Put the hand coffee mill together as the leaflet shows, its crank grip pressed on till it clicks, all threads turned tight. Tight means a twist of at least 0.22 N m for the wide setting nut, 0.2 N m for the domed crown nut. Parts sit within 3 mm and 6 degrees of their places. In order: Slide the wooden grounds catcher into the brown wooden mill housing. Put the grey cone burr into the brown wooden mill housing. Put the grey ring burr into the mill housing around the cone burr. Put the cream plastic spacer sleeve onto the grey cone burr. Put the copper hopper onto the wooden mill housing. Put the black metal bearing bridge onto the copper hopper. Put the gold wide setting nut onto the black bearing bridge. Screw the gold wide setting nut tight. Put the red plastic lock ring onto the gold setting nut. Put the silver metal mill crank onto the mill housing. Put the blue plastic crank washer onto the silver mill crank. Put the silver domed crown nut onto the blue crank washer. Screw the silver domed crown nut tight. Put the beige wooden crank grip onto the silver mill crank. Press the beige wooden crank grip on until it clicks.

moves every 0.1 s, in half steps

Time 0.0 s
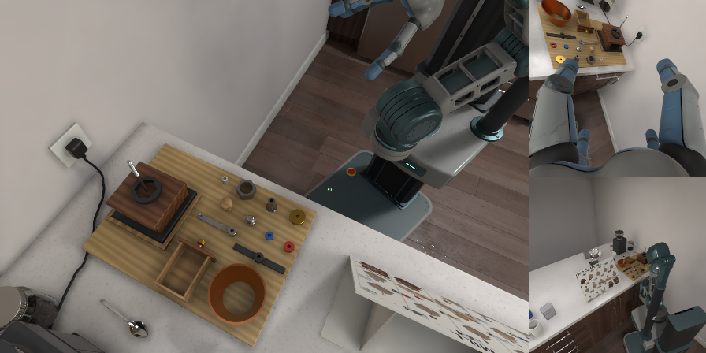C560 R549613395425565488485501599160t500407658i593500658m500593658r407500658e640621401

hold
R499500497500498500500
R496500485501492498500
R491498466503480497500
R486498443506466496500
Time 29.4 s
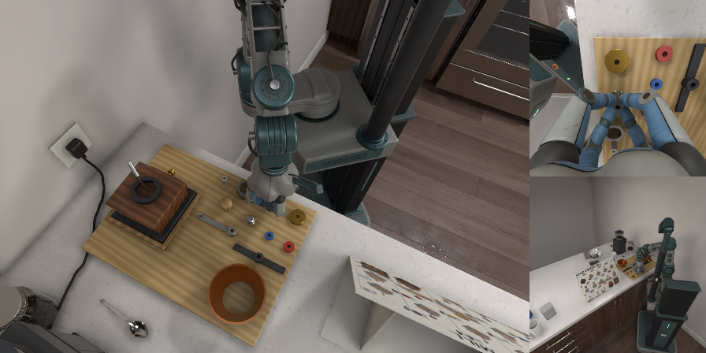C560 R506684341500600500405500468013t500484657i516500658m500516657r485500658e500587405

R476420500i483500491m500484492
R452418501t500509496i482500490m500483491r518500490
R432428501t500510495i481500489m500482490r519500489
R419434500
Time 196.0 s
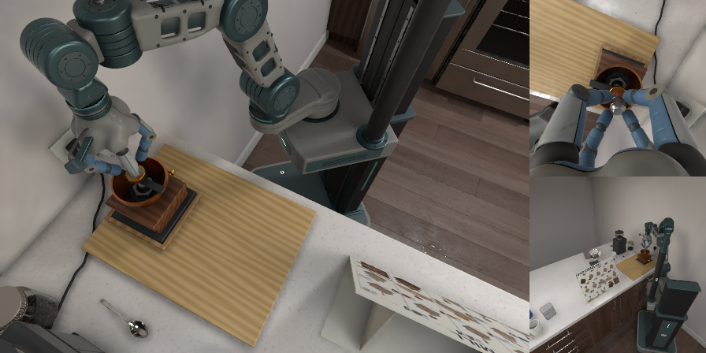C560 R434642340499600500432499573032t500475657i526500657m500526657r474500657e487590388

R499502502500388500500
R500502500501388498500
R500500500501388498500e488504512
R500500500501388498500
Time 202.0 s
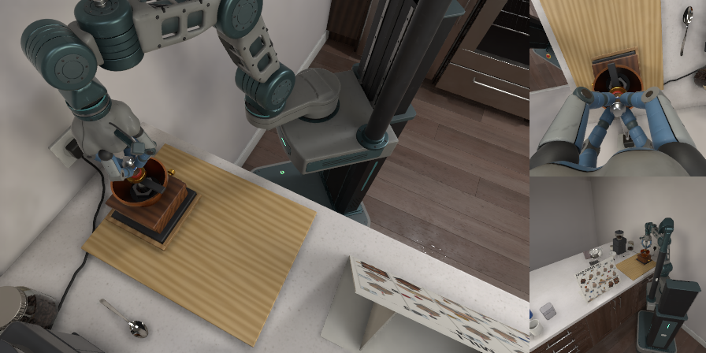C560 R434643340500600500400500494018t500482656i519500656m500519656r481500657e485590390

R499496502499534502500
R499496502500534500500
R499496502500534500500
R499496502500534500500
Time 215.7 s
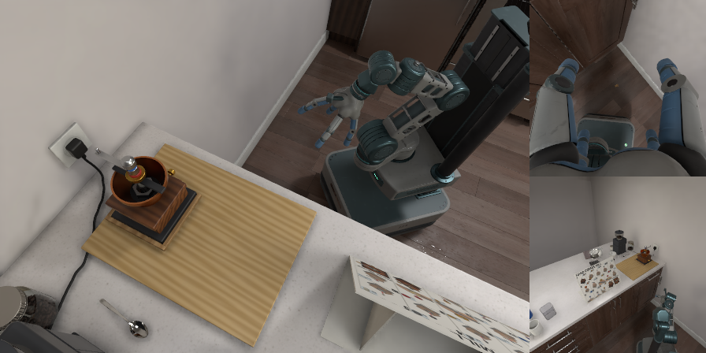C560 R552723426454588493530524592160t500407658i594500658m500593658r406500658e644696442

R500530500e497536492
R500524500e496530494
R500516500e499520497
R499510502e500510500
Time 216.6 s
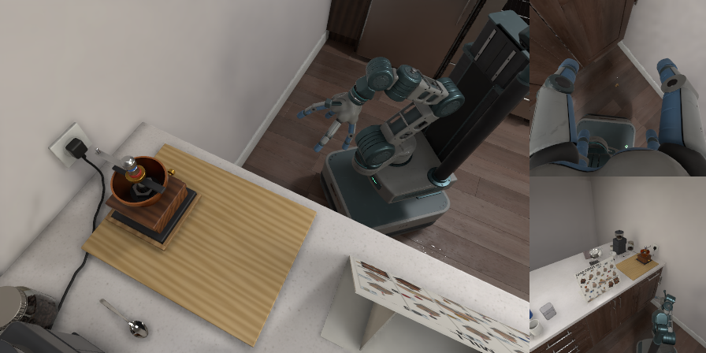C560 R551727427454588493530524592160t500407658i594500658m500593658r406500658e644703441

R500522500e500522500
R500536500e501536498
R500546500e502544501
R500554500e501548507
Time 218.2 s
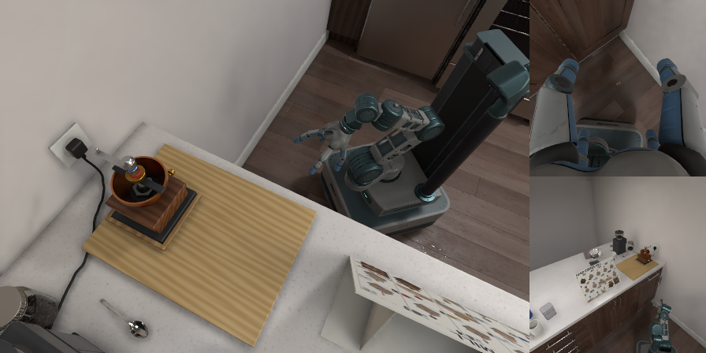C560 R551762427454588493531524592160t500407658i594500658m500593658r406500658e644737442

R500532500e497540492
R500520500e499528493
R500508500
hold
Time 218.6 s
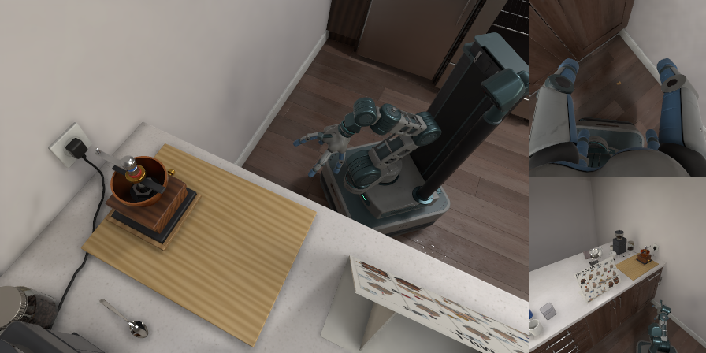C560 R552767427454588493530524592160t500407658i594500658m500593658r406500658e644743441

hold
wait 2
R498502499
R494502499501502498500
R486504498
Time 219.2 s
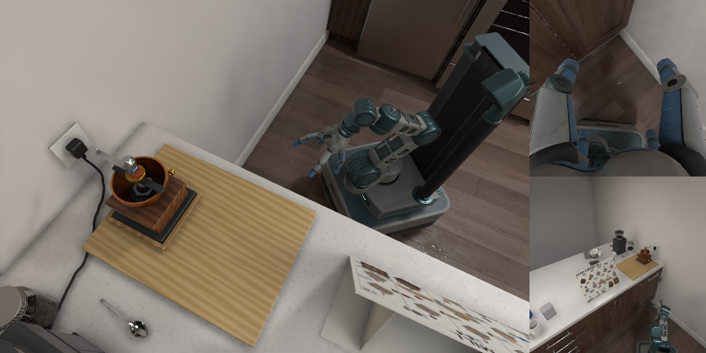C560 R551767426454588493531524592160t500407658i594500658m500593658r406500658e644742441

R478504495501504498500
R471506492502506496500
R465510489502506495500
R458514490502508495500
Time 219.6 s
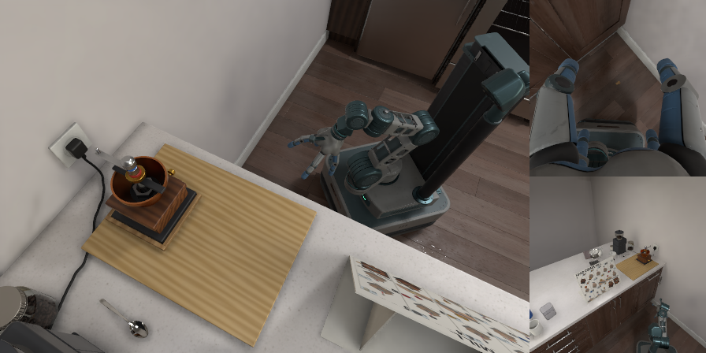C560 R545769425457590496535521591160t500407658i594500658m500593658r406500658e638737438

R452518490504508495500e459470469
R447524487505510493500e453470464
R440532487503510493500e445470465
R436540487501510492500e438472466
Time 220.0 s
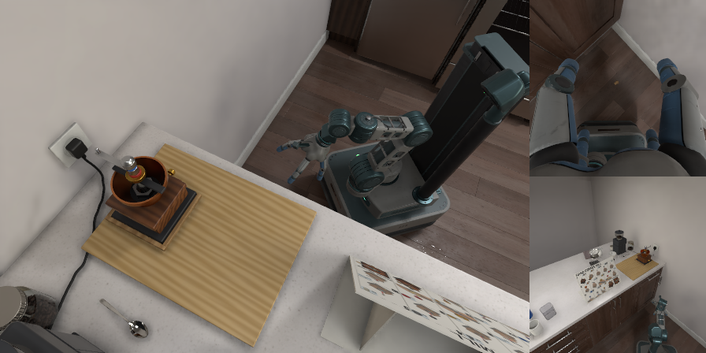C560 R534774423462592501543516589160t500407658i594500658m500593658r406500658e628731431

R434550486501512492500e433476468
R432560485503512493500e427480468
R431568489503512493500e420486467
R432580490501512492500e416494467
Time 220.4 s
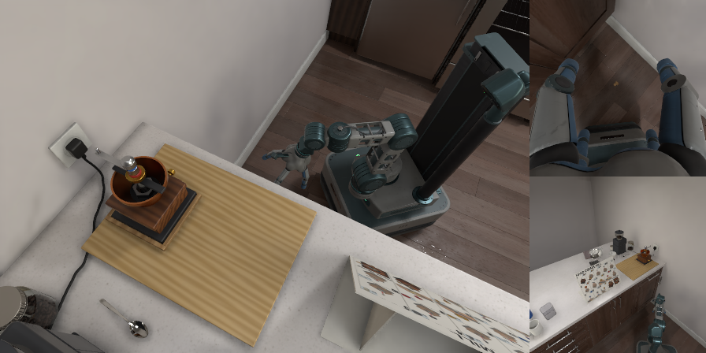C560 R520786420469595506551511585160t500407658i594500658m500593658r407500658e611726424

R437592490500512491500e413504468
R440604491500512491500e412512472
R446612494498514490500e413522475
R454622495498514490500e414530477
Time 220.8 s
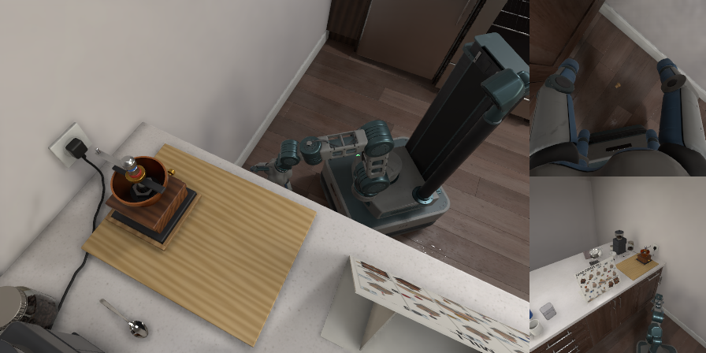C560 R507808419478597509560507580160t500407658i594500658m500593658r407500658e592729418

R464630497498514490500e418540482
R475634498498512490500e423548486
R486638498495514491500e431556489
R493640506494518493500e434560495
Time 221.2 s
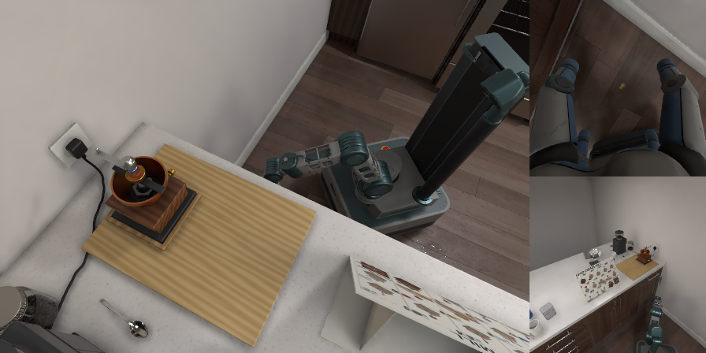C560 R502832418486599509567503574160t500407658i594500658m500593658r407500658e574739415

R496636520493530495500e438564506
R498630534493540495500e443572514
R503624538493544497500e449572521
R508620541492544499500e459568528
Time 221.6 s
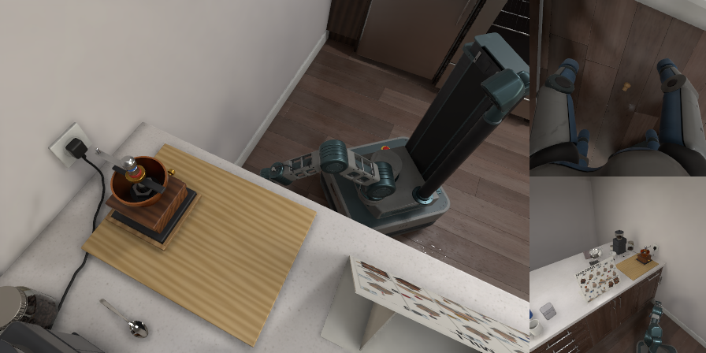C560 R502864424494600507585501553160t500407658i594500658m500593658r407500658e562754417

R514612537492542499500e463568530
R519604532495540498500e474568524
R523592528495536498500e483558523
R524584524495532498500e488552523
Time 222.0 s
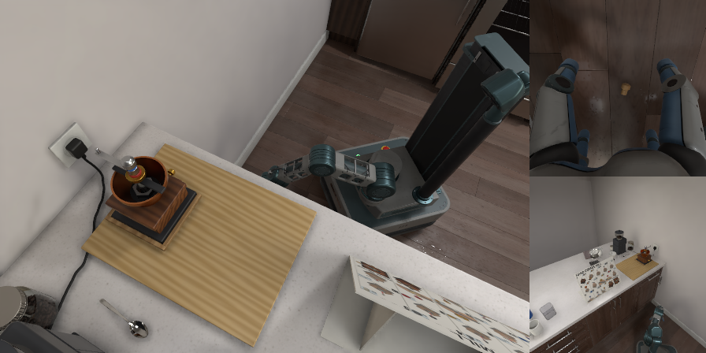C560 R506886431498600503597501525160t500407658i594500658m500593658r407500658e555768423

R523570521496528498500e487546520
R522560514496522498500e493538516
R519546511497518501500
R515534506498512499500
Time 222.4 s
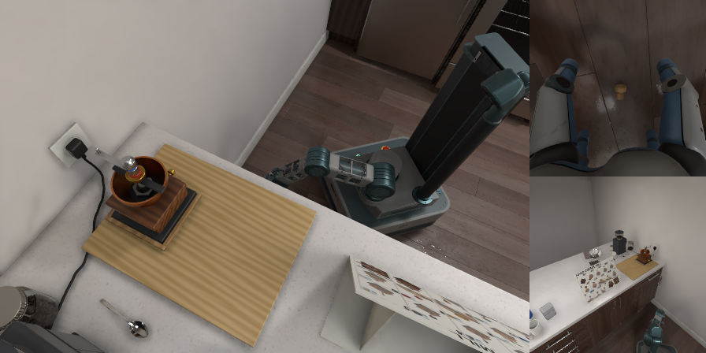C560 R511900434500600500600500508160t500407658i594500658m500593658r407500658e553777426

R509520504500508500500
R503510503500504500500
R502502501
hold
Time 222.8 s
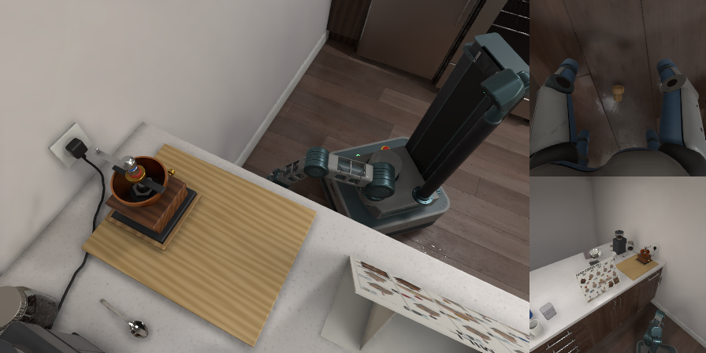C560 R512902435500600500600500504160t500407658i594500658m500593658r407500658e553778427

hold
Rt500501500i499500500m500499500r501500500
R499506502t500512500i488500500m500488500r512500500
R499512502
R499514502t500511499i489500499m500489499r511500499
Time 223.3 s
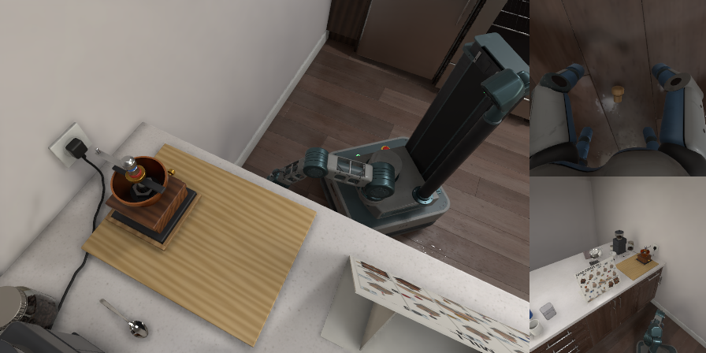C560 R512904435500600500600500504146t500418658i583500658m500583658r417500658e552779427

R499514502t500510499i490500499m500490499r510500499
R499514502t500511500i489500500m500489500r511500500
R497514501t500512500i488500500m500488500r512500500e503516499
R498514499t500512500i488500500m500488500r512500500
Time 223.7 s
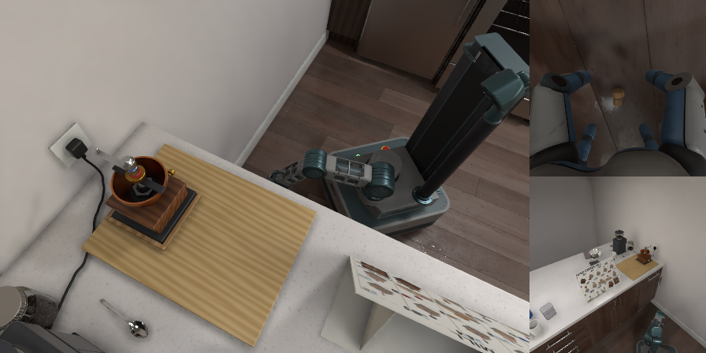C560 R511907435500600500600500504119t500432657i570500658m500570658r430500658e552782428

R500514500t500512500i488500500m500488500r512500500
R499514502500502500500t500512500i488500500m500488500r512500500
R499514502t500512500i488500500m500488500r512500500
R499514502t500512500i488500500m500488500r512500500
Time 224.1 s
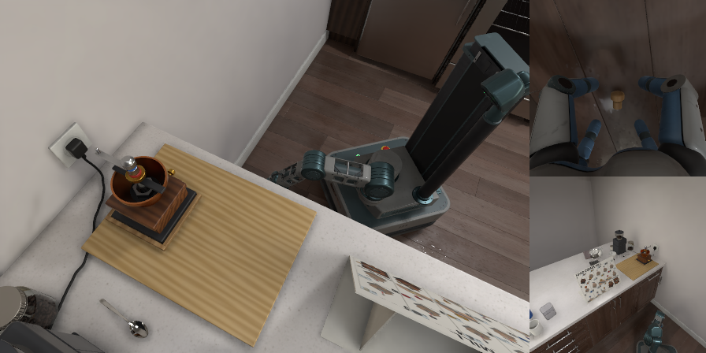C560 R511910435501600500600499503093t500445657i558500658m500558658r442500658e551785428

R499514502499500502500t500512500i488500500m500488500r512500500
R499514502t500512500i488500500m500488500r512500500
R499514502t500507500i488500500m500488500r512500500
R498520499t500505500i494500500m500495500r505500500
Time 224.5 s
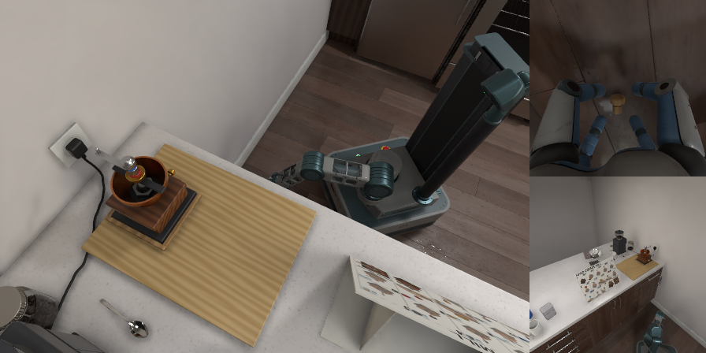C560 R511913436500600500600500504065t500460657i544500658m500544658r456500658e550787429

R500526500t500503500i494500500m500494500r506500500
R500530500i496500499m500496499r504500499
R500528500t500507498i488500497m500488497r512500497
R500518500t500503499i496500499m500496499r504500499
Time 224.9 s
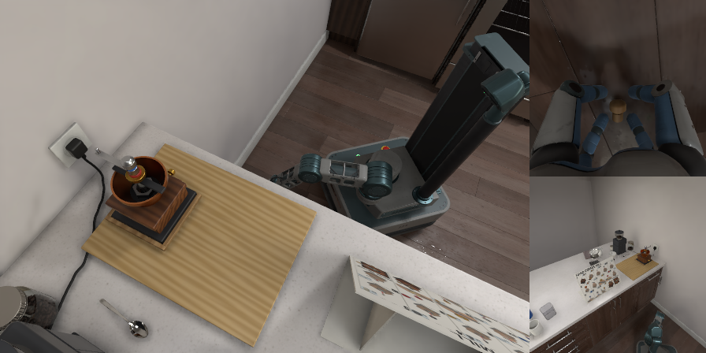C560 R511919436500600500600500504050t500465657i534500656m500534656r466500656e549792429

Rt500499501i501500501m500501501r499500501
R500500500t500497501
hold
Rt500499500r499500500
R500502500t500505500i495500500m500495500r505500500
